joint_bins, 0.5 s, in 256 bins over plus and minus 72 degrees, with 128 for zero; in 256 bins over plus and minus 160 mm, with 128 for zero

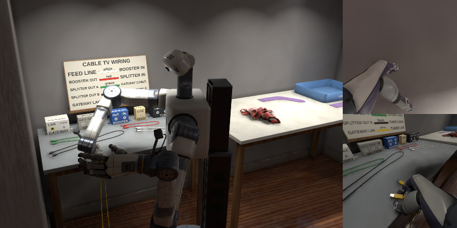R joints 94 9 -122 84 -97 108 35, 550 -168 15, 47 -38 -79, -63 -78 0, 10, tips 16 28 124, 16 62 125, 7 44 74, -10 40 66, -21 39 59. L joints 19 36 71 124 78 -90 69, 370 502 385, 75 -66 1, -66 -75 -9, 96, tips 15 12 123, 21 -106 124, 4 -106 125, -13 -107 122, -28 -104 102. Torso joints 588. Base. Camera 197 1399 849, -6 -93 -36, -100 6 0

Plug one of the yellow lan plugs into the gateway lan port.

128 130 128 131 128 128 129 29 127 126 129 128 132 129 128 128 128 128 128 128 128 128 128 128 128 128 128 128 128 128 255 128 128 128 128 128 128 128 128 128 128 128 128 128 128 128 128 128 128 128
